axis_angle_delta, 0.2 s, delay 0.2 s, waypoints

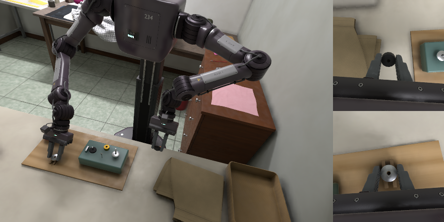R 582 -190 33, 58 4 -82, 7 -100 0, 33. L 458 241 194, 53 3 -85, -1 -100 -4, 27. Camera 937 317 840, -73 -11 -67, -30 94 17

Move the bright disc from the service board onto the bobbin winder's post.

right position: -1.2 3.4 6.9; rotation: 0.16 -0.95 -0.27 0.2; gripper: 2.7
left position: 0.0 -0.1 0.0; rotation: -0.96 -0.28 0.02 0.1; gripper: 1.5
